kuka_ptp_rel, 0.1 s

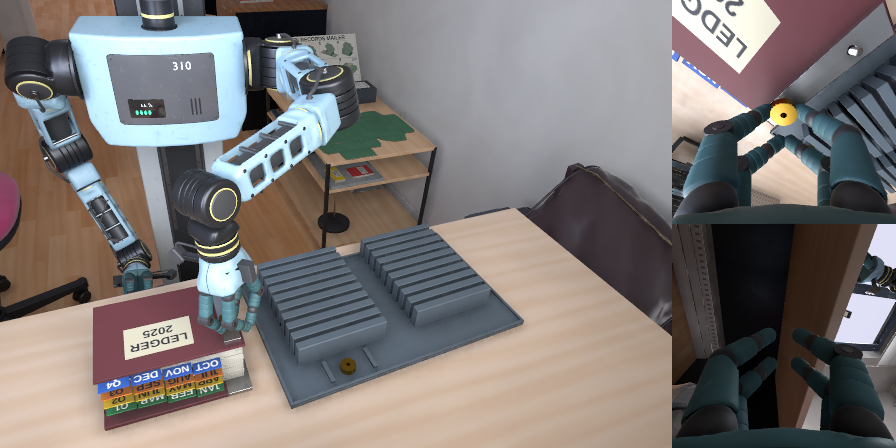R joints -34 8 -30 70 20 67 -30, 267 -111 622, 98 15 13, -15 12 98, 16, tips 19 -16 131, 19 17 131, -19 16 131, -19 -16 131. L joints 98 15 -105 68 -86 83 -165, 572 88 858, 9 11 -99, -80 60 0, 19, tips 19 17 131, 19 -18 132, -19 -5 128, -19 7 128. Torso joints 601. Base. Camera 1111 73 1438, -77 23 -59, 25 97 6

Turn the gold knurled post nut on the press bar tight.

R: GRIP(16.7)
L: PTP_REL {A1 0.01, A2 -0.02, A3 -0.04, A4 -0.04, A5 0.08, A6 0.13, A7 0.91}
L: GRIP(4.5)
L: SET_thumb({thumb_x 0.2, thumb_y 3.2, thumb_z 1.5})
L: SET_index({index_x 0.0, index_y -4.9, index_z 2.2})
L: SET_middle({middle_x 0.0, middle_y -1.4, middle_z 1.4})
L: SET_ring({ring_x 0.0, ring_y 2.8, ring_z 1.5})
